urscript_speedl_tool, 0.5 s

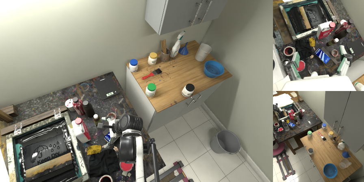R -115 802 237, -55 83 9, -18 -22 96, 126. Base. Camera 1101, 6 84 54, 100 -7 0

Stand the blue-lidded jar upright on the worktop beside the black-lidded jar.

speedl(in_tool([0.000, 0.000, 0.000, 0.00, 0.00, 0.00]), a=5)
rq_move(0)
set_base([0.002, -0.313, -0.007])
